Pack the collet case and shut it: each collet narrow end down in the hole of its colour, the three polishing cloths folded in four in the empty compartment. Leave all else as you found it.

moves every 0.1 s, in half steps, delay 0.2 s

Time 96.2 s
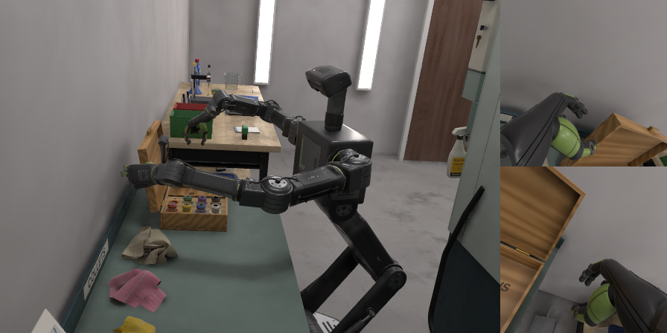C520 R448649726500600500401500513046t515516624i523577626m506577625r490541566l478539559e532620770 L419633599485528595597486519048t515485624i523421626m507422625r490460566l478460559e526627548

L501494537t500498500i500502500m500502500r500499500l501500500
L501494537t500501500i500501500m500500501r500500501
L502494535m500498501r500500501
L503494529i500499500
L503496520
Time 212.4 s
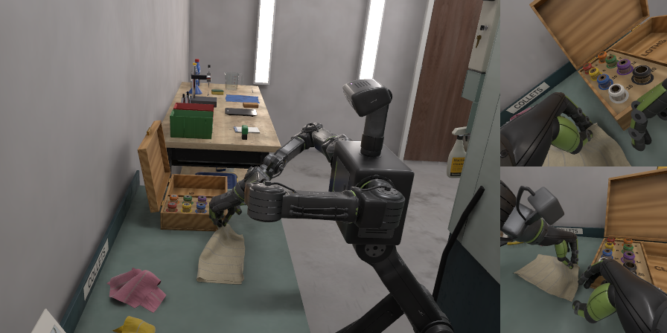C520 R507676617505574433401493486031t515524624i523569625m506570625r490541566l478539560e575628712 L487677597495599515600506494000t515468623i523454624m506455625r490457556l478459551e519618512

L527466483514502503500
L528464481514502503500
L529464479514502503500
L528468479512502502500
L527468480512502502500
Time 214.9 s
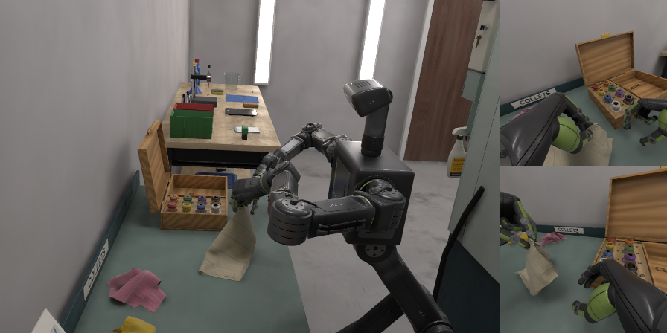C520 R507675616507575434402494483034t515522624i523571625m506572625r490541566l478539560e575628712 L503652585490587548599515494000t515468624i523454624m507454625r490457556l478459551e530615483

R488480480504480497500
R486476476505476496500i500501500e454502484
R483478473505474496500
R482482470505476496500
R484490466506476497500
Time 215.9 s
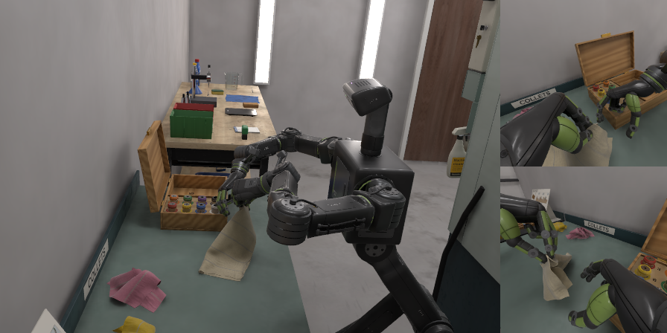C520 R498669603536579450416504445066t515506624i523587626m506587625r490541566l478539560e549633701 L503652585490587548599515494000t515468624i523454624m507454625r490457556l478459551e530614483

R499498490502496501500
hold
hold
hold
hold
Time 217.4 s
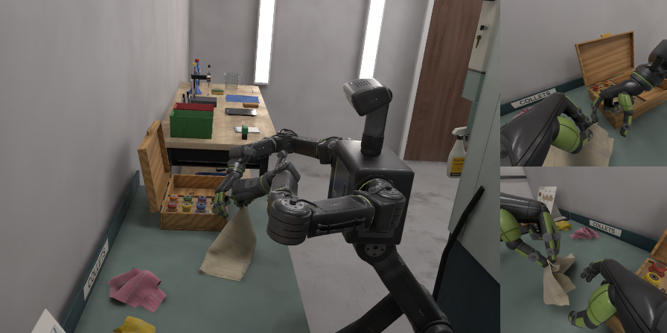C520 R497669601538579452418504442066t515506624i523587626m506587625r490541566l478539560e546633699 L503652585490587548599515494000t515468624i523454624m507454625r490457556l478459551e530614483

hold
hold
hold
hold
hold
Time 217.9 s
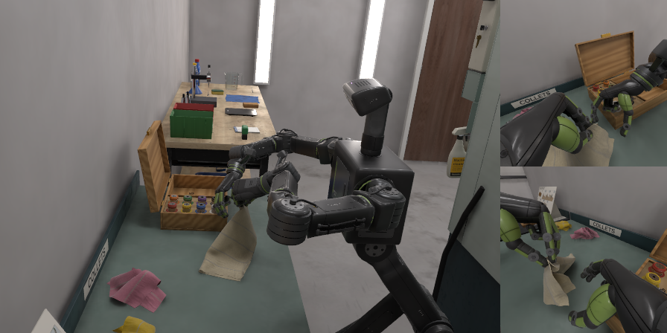C520 R497669601538579452418504442066t515506624i523587626m506587625r490541566l478539560e546633699 L503652585490587548599515494000t515468624i523454624m507454625r490457556l478459551e530614483

hold
hold
hold
hold
hold
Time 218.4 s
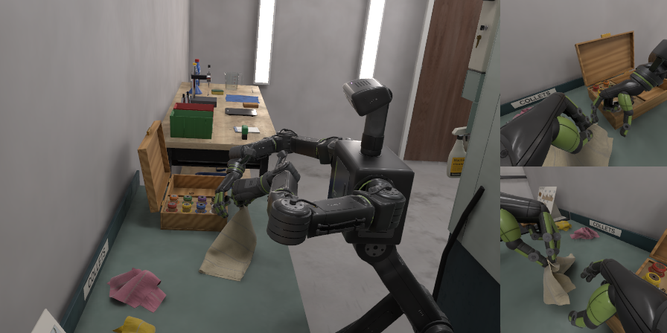C520 R497669601538579452418504442066t515506624i523587626m506587625r490541566l478539560e546633699 L503652585490587548599515494000t515468624i523454624m507454625r490457556l478459551e530614483

R505500491500498500500
R507500483500496500500
R510502478500494500500
R512502474500494500500
R511504472500494500500
R512504470500494500500
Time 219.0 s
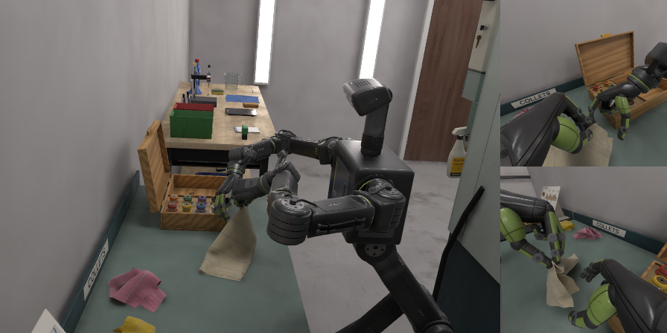C520 R499670597540579453421504439066t515506624i523587626m506587625r490541566l478539560e543634697 L503652585490587548599515494000t515468624i523454624m507454625r490457556l478459551e530614483

R512504474500496500500
R510502478500496500500e487496491
R510500481500496500500
R508498486
R505500491
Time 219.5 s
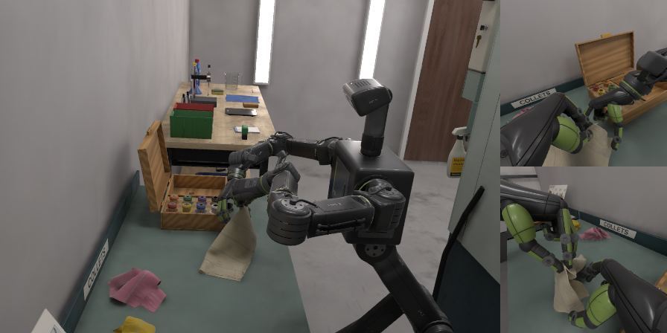C520 R501671590542579455424504436066t515506624i523587626m506587625r490541566l478539560e539635693 L503652585490587548599515494000t515468624i523454624m507454625r490457556l478459551e530615483

hold
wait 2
Rt500506500i500496500m500495500
hold
Rt500506500i500496500m500495500
Rt500505500i500495500m500495500
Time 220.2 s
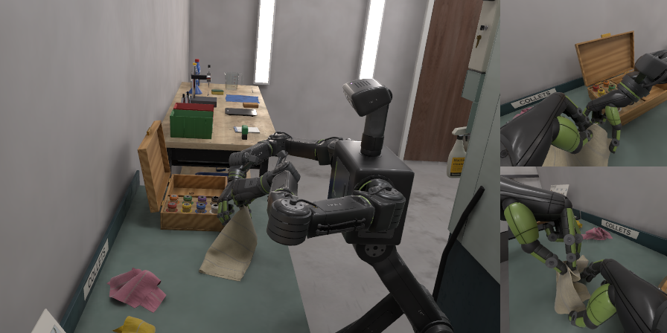C520 R502672589542579455424504436064t515507624i523586626m506586625r490541566l478539560e539635693 L503652585490587548599515494000t515468624i523454624m507454625r490457556l478459551e530614483

Rt500504500i500495500m500495500
Rt499504500i500495500m500495500
Rt499504500i500495500m500495500
Rt500504500i500495500m500495500
Rt500504500i500495500m500495500
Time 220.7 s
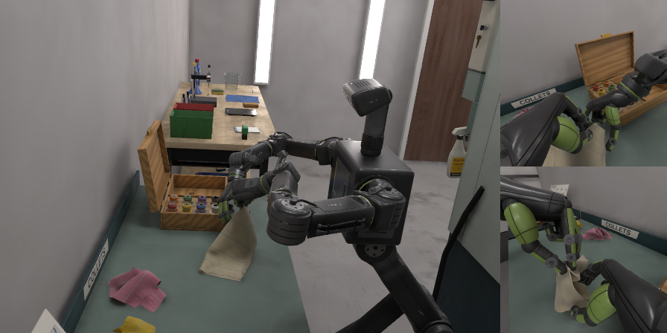C520 R502672589542579455424504436047t515516624i523578626m506577625r490541566l478539560e539635693 L503652585490587548599515494000t515468624i523454624m507454625r490457556l478459551e530614483

Rt500504500i500495500m500495500
Rt500504500i500495500m500495500
Rt500504500i500494500m500495500
Rt500504500i500494500m500495500
Rt500504500i500494500m500495500
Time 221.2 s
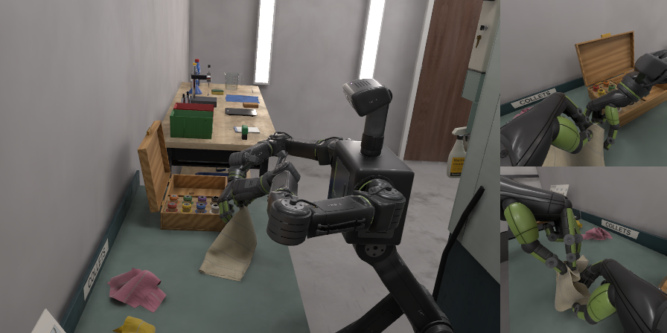C520 R502672589542579455424504436033t515522624i523570626m506569625r490541566l478539560e539635693 L503652585490587548599515494000t515468624i523454624m507454625r490457556l478459551e530614483

Rt500504500i500494500m500495500
Rt500504500i500494500m500495500
Rt500504500i500494500m500495500
Rt500505500i500494500m500495500
Rt500505500i500494500m500495500
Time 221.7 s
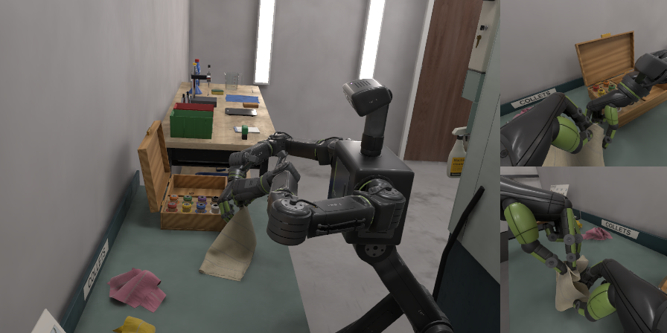C520 R502672589542579455424504436019t515528624i523561626m506561625r490541566l478539560e539635693 L503652585490587548599515494000t515468624i523454624m507454625r490457556l478459551e530614483

Rt500505500i500494500m500495500
Rt500505500i500493499m500495500
Rt500505500i500493499m500495500
Rt500505500i500494499m500495500
Rt500506500m500495500
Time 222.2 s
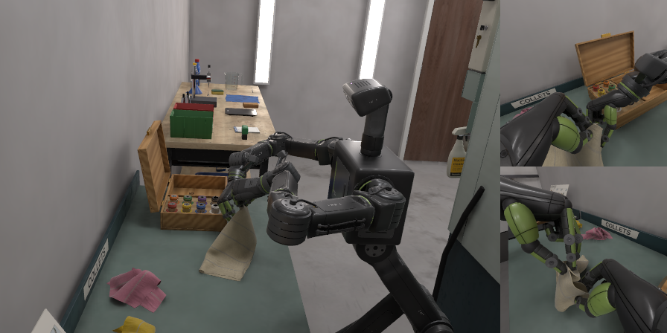C520 R502672589542579455424504436003t515535624i524551626m506554625r490541566l478539560e539635693 L503652585490587548599515494000t515468624i523454624m507454625r490457556l478459551e530614483

Rt500507499m500494499
Rt501514496i498494498m500494497l500500499
Rt502527490i495488495m499488493r500500497l500500497
Rt504537482i493482491m498483489l501500497
Rr500500497
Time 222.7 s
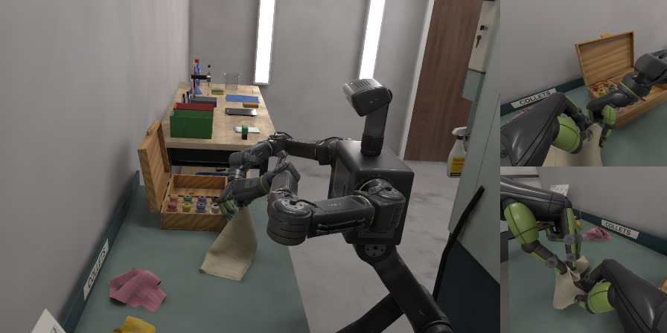C520 R502672589542579455424504436000t515535626i525550626m507551627r490541566l478539560e539635693 L503652585490587548599515494000t515468624i523454624m507454625r490457556l478459551e530614483

Rr500500497l501501498
Ri494484492l501500498
Rr500500497l500500498
Rr500500497l500500498
Rl500500498
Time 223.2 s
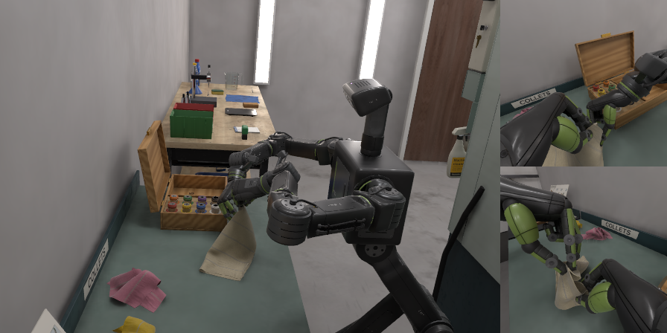C520 R502672589542579455424504436000t514538625i524547625m506550626r490540560l479540555e539635693 L503652585490587548599515494000t515468624i523454624m507454625r490457556l478459551e530615483

R501502498r500501497l500501498
R501504498l500501498
R503504499
R503504499r499501499l500501499
R501506498l500501499
R501506498r499501499
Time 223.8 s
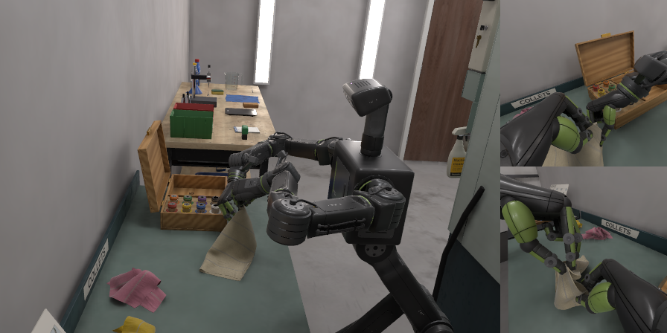C520 R502672589542579455424504436000t514538625i524547625m506550626r490541557l478541552e539635693 L503652585490587548599515494000t515468624i523454624m506454625r490457556l478459551e530615483

R501506498r500501499
R503506499
R503508499r500501500
R502508501
R502508501
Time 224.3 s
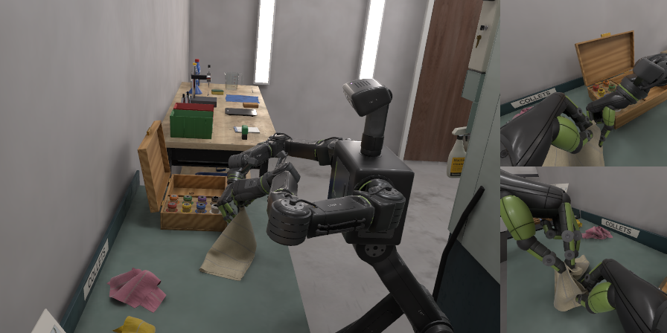C520 R501674589542579455424504436000t514538625i524547625m506550626r490543556l478542551e539636692 L503652585490587548599515494000t515468624i523454624m506455625r490457556l478459551e530615483

R503508499
R503510499
Lt504468487
hold
hold
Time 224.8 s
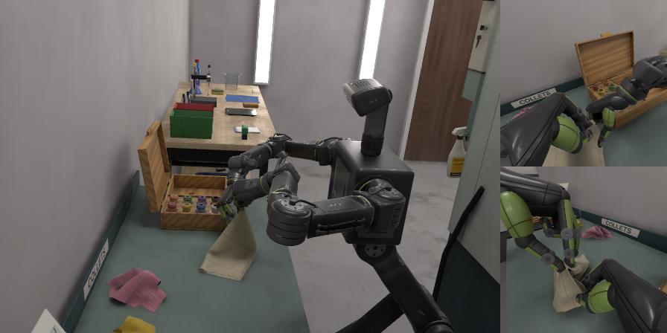C520 R501675589542579455424504436000t514538625i525548625m506550626r490543556l478542551e539636692 L503653585490587548599515494000t515468624i523454624m506455625r490457556l478459551e530615483

Lt504468486
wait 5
R503496504502500501500 L502486496
R503488506503500504500 L502478496
R504480509 L502472496499502502500
R502472513503502506500 L502468496496504503500
R503464515505502507500 L501464498496504503500
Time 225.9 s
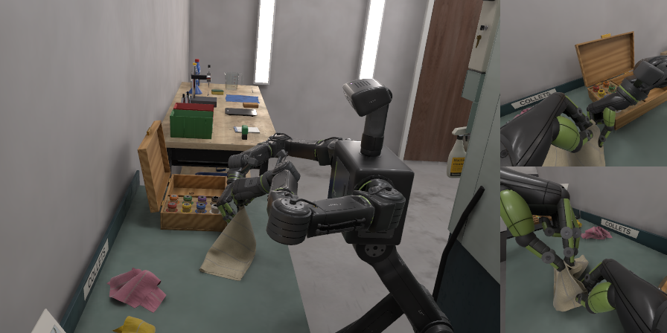C520 R501673590541579455423503436000t514538625i525548625m506550626r490543556l478542551e539635693 L503651585490587548599515493000t515468624i523454624m506455625r490457556l478459551e530613483

R504458518505504507500 L501460498496504503500
R503450520504504509500 L501454498496506503500
R503442520505504512500 L501452498494506503500
R503438520506504515500 L499448497494506503500
R505436521506506515500 L501450498494508503500
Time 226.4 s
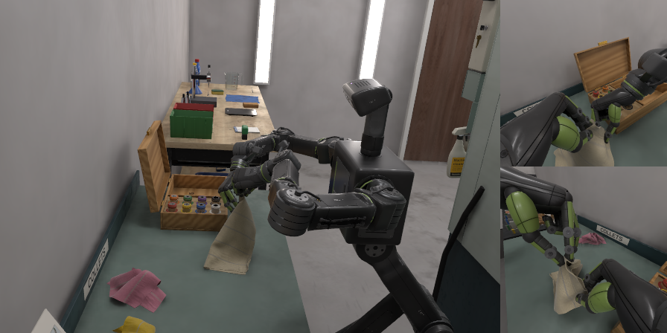C520 R501662594535583457422500438000t514538625i525548625m506550626r490543556l478542551e541630696 L503642585489588546598518489000t515468624i523454624m507454625r490457556l478459551e531608483

R505434521507506513500 L501452498493508505500
R503434520507506513500 L500452500491508504500
R503436520506506515500e511466508 L498454499491506504500e503480504
R504434518508506515500 L500454500493508505500e509468505
R504434518508506515500 L500456500491508504500
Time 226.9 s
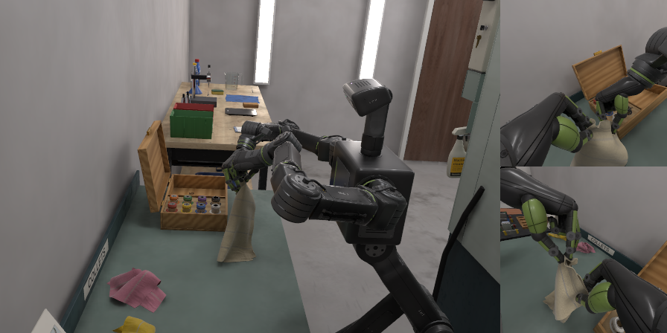C520 R500644600520589460419493442000t514538625i525548625m506550626r490543556l478542551e545621699 L502628585488591540596521480000t515468624i523454624m507454625r490457556l478459551e533598484

R505430516508506515500 L499456502491508504500
R506432515508506515500 L500458504491508504500
R504432514506504515500 L498456504493508505500
R503436511506504515500 L498458504493508505500
R504438509506506515500 L500462504493508505500m499506496
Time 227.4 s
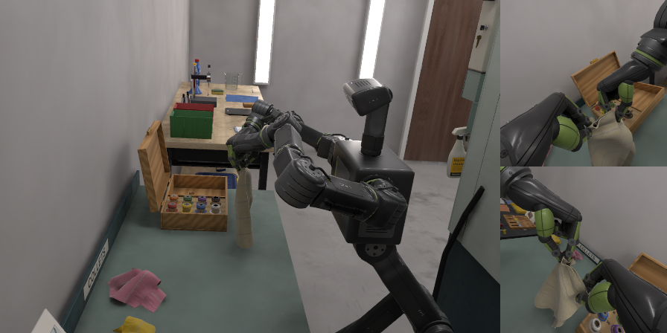C520 R500626605505594465417485447000t514538625i525548625m506550626r490543556l478542551e546613699 L501617587487593534593524471000t515463623i523453625m505462621r490457556l478459551e534590487

R505444507506506515500 L500468504494506503500
R503450506505504512500 L501470503494506503500
R504458505504504509500 L501476503494504503500m499505496
R504464505502502508500 L501480503495504504500
R504474502502502508500 L500484500496504503500
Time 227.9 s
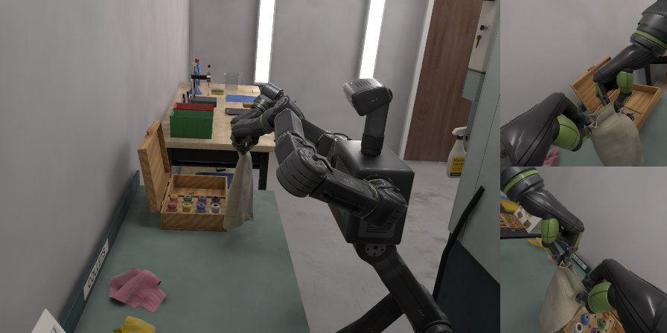C520 R499611607492595470417478450000t514538625i525549625m506550626r490543556l478542551e545607698 L500607588485595529590525464000t515463623i523453625m505462621r490457556l478459551e535586490

R504480500 L501488498
R503488499
hold
hold
hold
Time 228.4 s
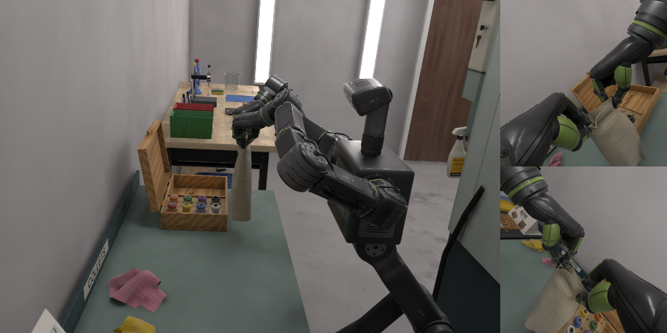C520 R499606608488595472417475451000t514538625i525549625m506550625r490543556l478542551e545605697 L500604589484595527588526461000t515463623i524453625m505462620r490457556l478459551e535584491

hold
hold
hold
hold
hold
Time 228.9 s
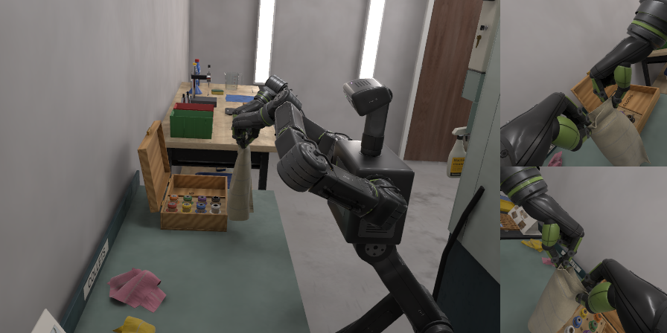C520 R499606608488595472417475451000t514538625i525549625m506550625r490543556l478542551e545605697 L500604589484595527588526461000t515463623i524453625m505462620r490457556l478459551e535584491

hold
hold
hold
hold
hold
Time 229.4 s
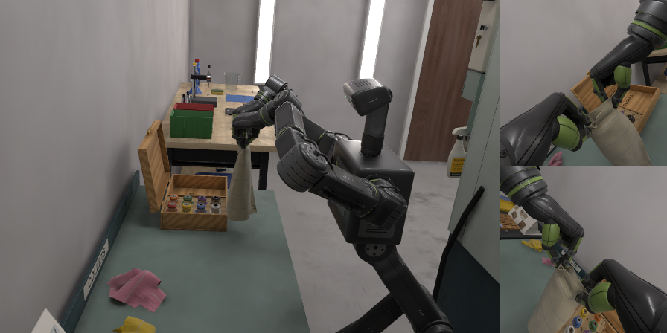C520 R499606608488595472417475451000t514538625i525549625m506550625r490543556l478542551e545605697 L500604589484595527588526461000t515463623i524453625m505462620r490457556l478459551e535584491

hold
hold
hold
hold
hold
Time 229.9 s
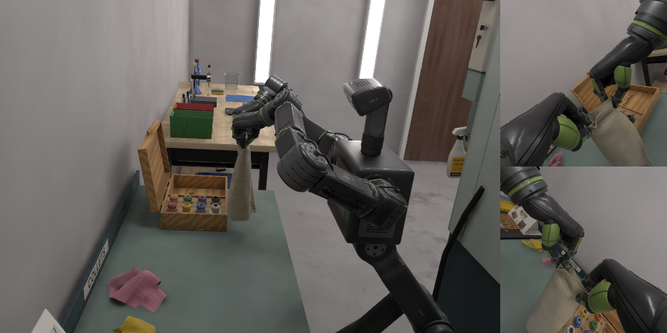C520 R499606608488595472417475451000t514538625i525549625m506550625r490543556l478542551e545605697 L500604589484595527588526461000t515463623i524453625m505462620r490457556l478459551e535584491

hold
hold
hold
hold
hold
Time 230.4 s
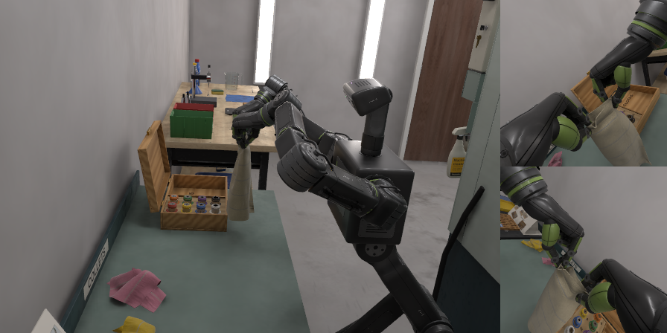C520 R499606608488595472417475451000t514538625i525549625m506550625r490543556l478542551e545605697 L500604589484595527588526461000t515463623i524453625m505462620r490457556l478459551e535584491

hold
hold
hold
Lt503476490i495513494m500502498r500500501l500500501
Lt502490496i499499499m501489502r500500503
Lt500510501i500482501m502471505r500502505l501502504
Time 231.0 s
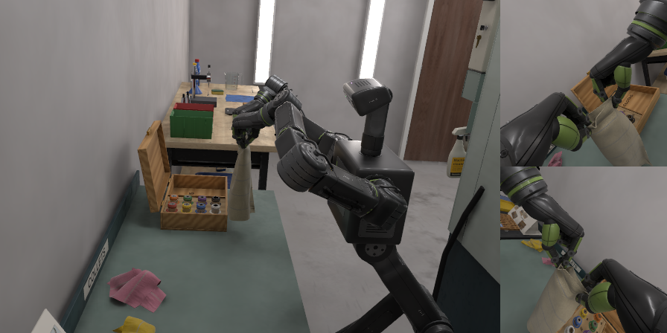C520 R499606608488595472417475451000t514538625i525549625m506550625r490543556l478542551e545605697 L500604589484595527588526461000t515463623i524453625m505462620r490457556l478459551e535584491

Lt499520502i500476501m501467505r500502506l501502507
L501500498t499522502i499477499m501476503
Lt500512501m500488501
Lt500503500i499494499m500495500r500500502l500500502
Li500499500r500500502
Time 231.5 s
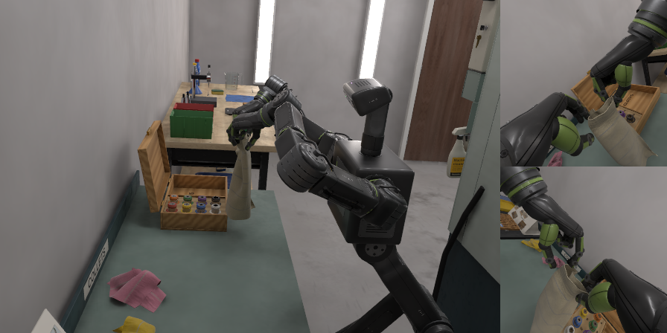C520 R499606608488595472417475451000t514538625i525548625m506550625r490543556l478542551e545605697 L500604589484595527589526461036t515480625i524428626m507429625r490459563l478461558e535585491

Lr500500502
R504498497502500501500
Lr500501501
Lr500501501
hold
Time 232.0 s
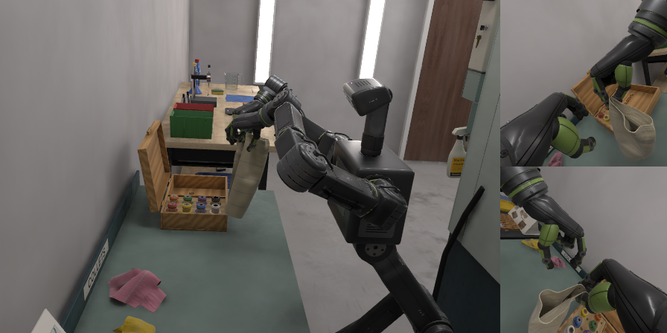C520 R499606608488595472417475450000t514538625i525548625m506550625r490543556l478542551e545605697 L500605589484595527589526461041t515481625i524425625m506425625r490459565l478461559e535585491

hold
L503498495
L505496491501500498500
L507494483504498497500
L506494476506498497500
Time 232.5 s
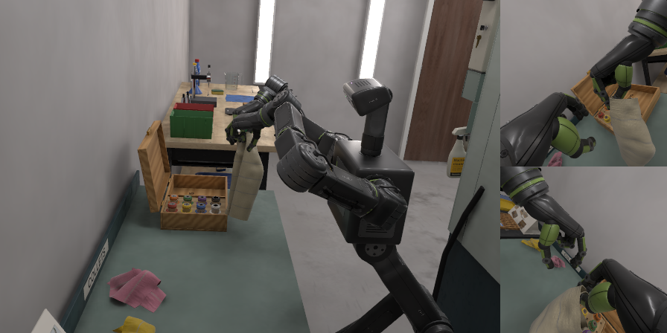C520 R499606608488595472417475450000t514538625i525548625m506550625r490543556l478542551e545605697 L500605589485595527589525461041t515481625i524425625m506425625r490460566l478461559e535585491

L507496470510498494500
R502496496 L508496464511496492500
R503494495500502500500 L510500460515494490500
R505490491500504500500 L508508464519494490500
R506488489503504499500 L507514465523492487500
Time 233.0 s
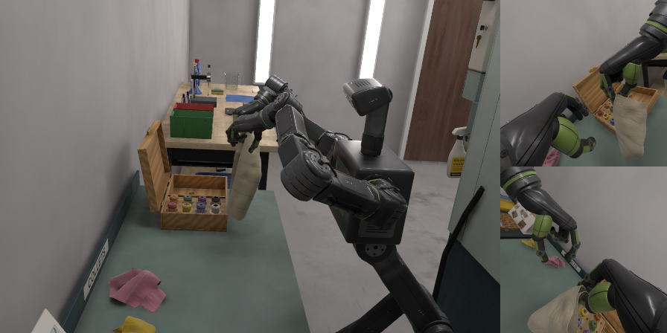C520 R499606608488595472417475450000t514538625i525548625m506550625r490543556l478542551e545605697 L501604583488594533591524465041t515481625i524425625m506425625r490460566l478461559e537588484

R506488489503504499500 L506518464524492486500
R506488489503506499500 L506520464524492486500
R506488489504506497500 L505522469523492487500
R507486488503504499500e494478485 L505524473523494487500
R506488489503504499500 L504526475525496488500e529540463
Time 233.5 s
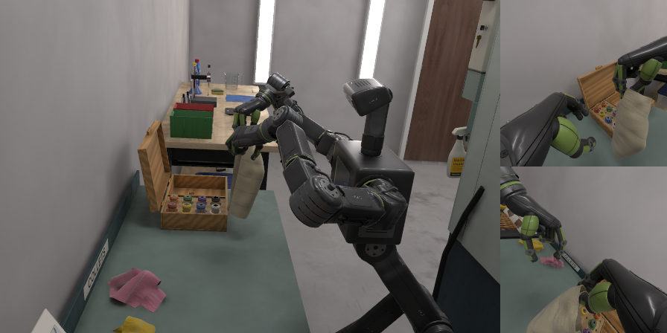C520 R500603606487596475414477454000t514538625i525548625m506550625r490543556l478542551e542601694 L503608573497585553596517478041t515481625i524425625m506425625r490460566l478461559e544600470

R506488489503506499500 L502528479525496488500e531538464
R506488489 L502530483525496488500
R506488489502504501500 L502530488525498488500
R506490489502506501500 L500528491524500490500
R507492492 L501526494520500493500
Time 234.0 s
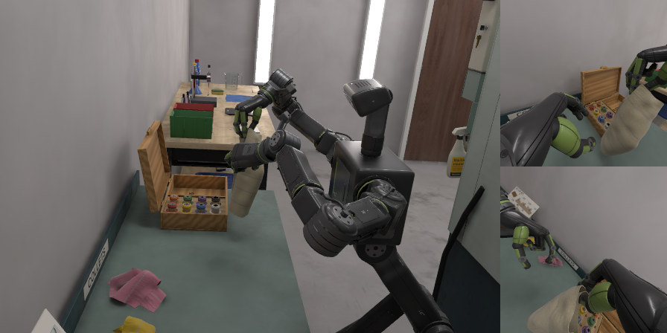C520 R501601603487597477412479457000t514538625i525548625m506550625r490543556l478542551e541596690 L504616568503570571598510485041t515481625i524425625m506425625r490460566l478461559e551611461

R506492494501504498500 L503520495517498493500
R505492496 L503516495513498493500
R504494497500502500500 L502512496509500496500
R503496499 L501506498505500498500
L503502499503500499500
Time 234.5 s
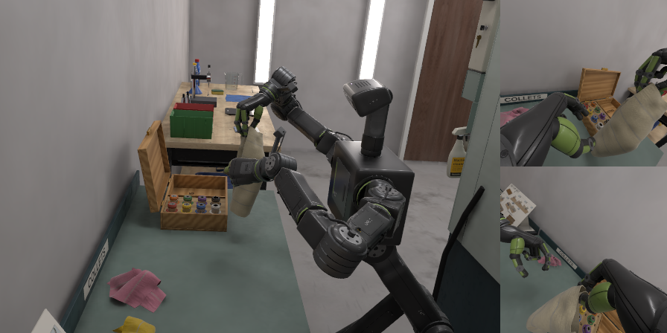C520 R502599601487597479411480460000t514538625i525548625m506550625r490543556l478542551e540594688 L504621567507557582599505487041t515481625i524425625m506425625r490460566l478461559e556618457

hold
hold
L502498501
hold
hold
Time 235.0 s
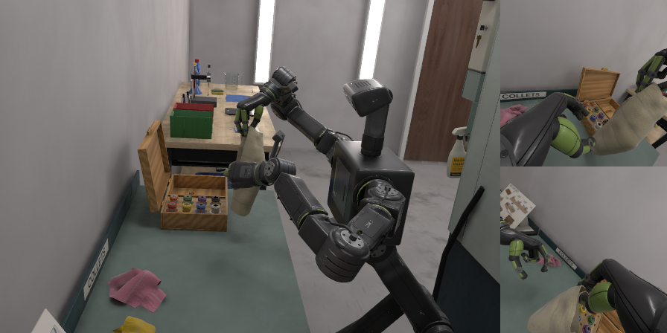C520 R502599601487597479411479460000t514538625i525548625m506550625r490543556l478542551e539594688 L504622567508556583599505487041t515481625i524425625m506425625r490460566l478461559e556619457

L501498503
L503498504
hold
hold
R504498502
